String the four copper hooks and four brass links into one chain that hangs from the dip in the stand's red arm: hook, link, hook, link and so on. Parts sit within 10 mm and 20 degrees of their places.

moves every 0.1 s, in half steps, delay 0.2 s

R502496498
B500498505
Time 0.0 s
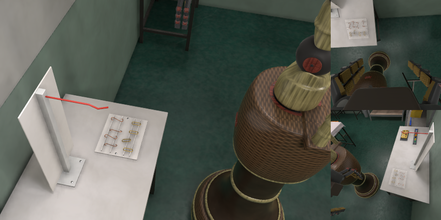C549 R528670509500600499521501598132e604547459

B498491517
R502498500 B497482534
B496474550
B495468563
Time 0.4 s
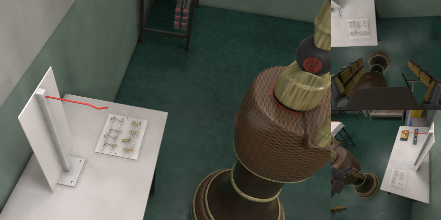C549 R527670507500600500518500598132e604547459

B494464571
B494463574
B495464571
B496467564
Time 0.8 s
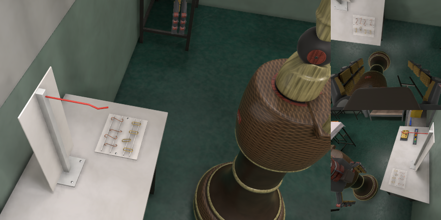C549 R521670500500600499500501600132e605547465

B496473552
B497481537
B498490520
hold
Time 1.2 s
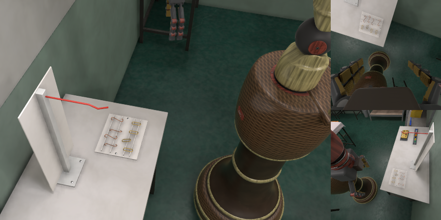C549 R516670492501600499483501599132e605547472

hold
hold
hold
hold
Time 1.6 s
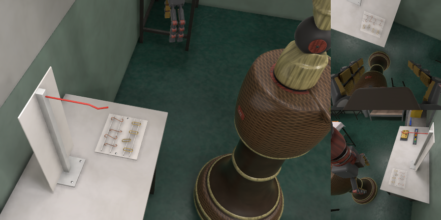C549 R516670490501600500481501598132e605547473

hold
hold
hold
hold
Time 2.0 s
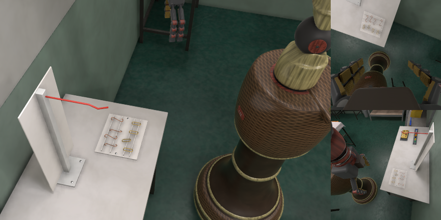C549 R516670490501600499481501598132e605547473

R502500500
R502506500e494510501
R502514500e494518501
R504522499e494528499
R504526500e494534499
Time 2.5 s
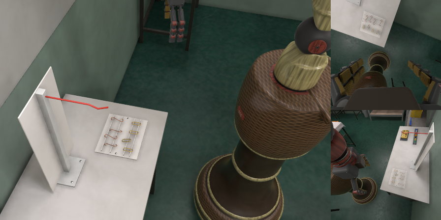C549 R516671490500600499481501598132e605548473

R504534500e494542501
R502542500e492546501
R502550498e490548501
R502550500e490548501
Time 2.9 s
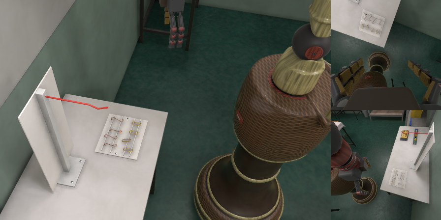C549 R516678490501600499481501598132e605554473

R502546500e492548501
R502544500e492548501
R504542500e494546501
R504540500e494544501
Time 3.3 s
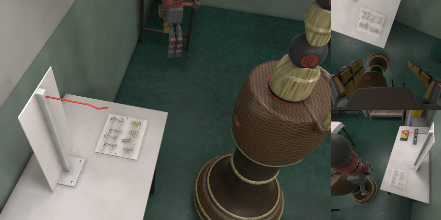C549 R516688490501600499481501598132e604563473

R502538500e494544501
R502538498e494544499
R502538498e494544499
R502536500e494544499
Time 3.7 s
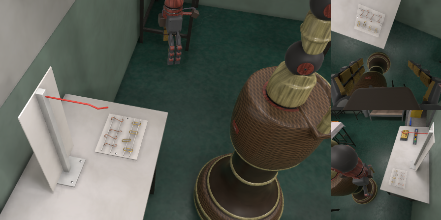C549 R516697490501600499481501598132e604572473

R502540500e494546501
R502540500e494546501
R502540500e494546501
R502538500e494544501
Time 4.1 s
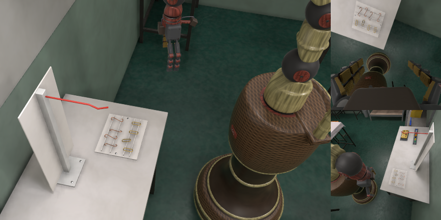C549 R516704490500600499481501598132e604581473

R502540500e494544501
R502540500e494544501
R502538500e494544499
R502538500e496544500
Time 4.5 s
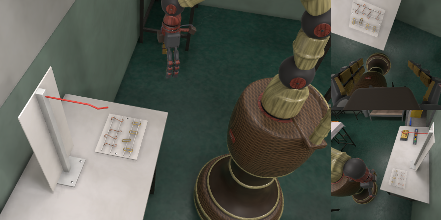C549 R516714490501600499481501598132e604589473

R502540498e494546501
R504542499e494546501
R502540500e494544501
R502540500e494544501
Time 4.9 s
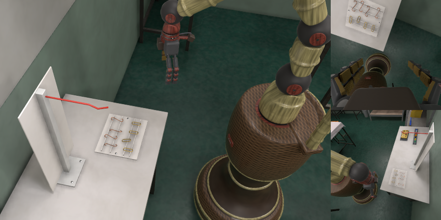C549 R516722490500600499481501598132e604598473

R502538500e494544501
R504540500e494544501
R502536500e496542500
R502538500e494544501
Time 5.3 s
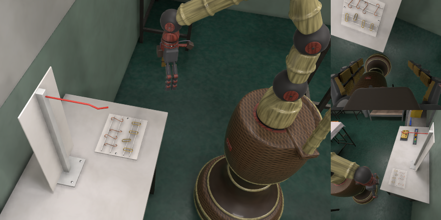C549 R516732490501600499481501598132e604607473

R502536500e496544500
R502540500e494544501
R502540500e494544501
R502538498e494544501
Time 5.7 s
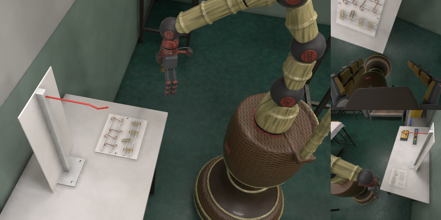C549 R516740490501600499481501598132e604615473

R502538498e494544499
R502538500e494542501
R502536500e494542501
R502532500e498540500
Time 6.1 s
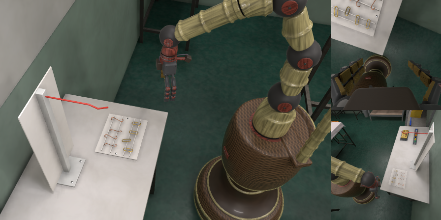C549 R516748490501600499481501598132e604624473

R502526500e500540500
R502518500e500530500
R502508500e496520500
hold
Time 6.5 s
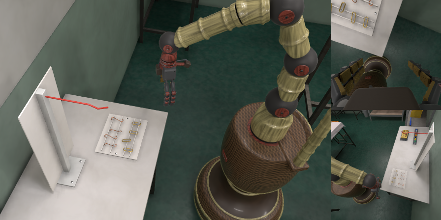C549 R516755490500600499481501598132e605632473

hold
hold
hold
hold
R491500495500504502460
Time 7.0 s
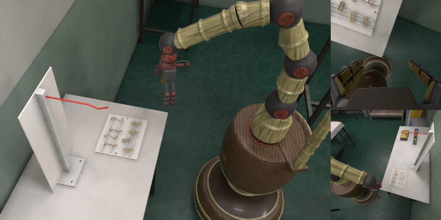C549 R516756490501600499481501598132e605634473

R473500489499510506460
R446502479501518510460
R425504471502526514500
R410506465502532518500
R404506464502534520460
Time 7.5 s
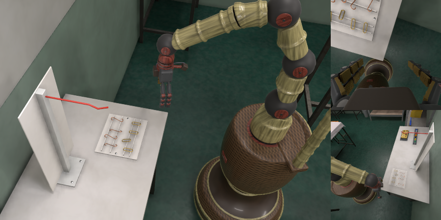C549 R513756489498600499486500599132e602635473

R402504464500534520460
R400504464500534520460
R400504464501534522460
R404506464501534522460
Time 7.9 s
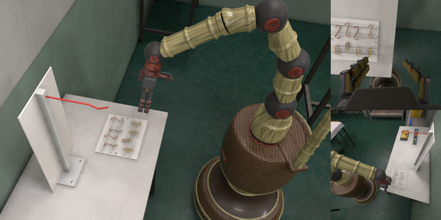C549 R492758481486599503511498599103e593638471

R415508467502532520460
R427514473500530518460
R444520479500526516460
R460526485500522514460
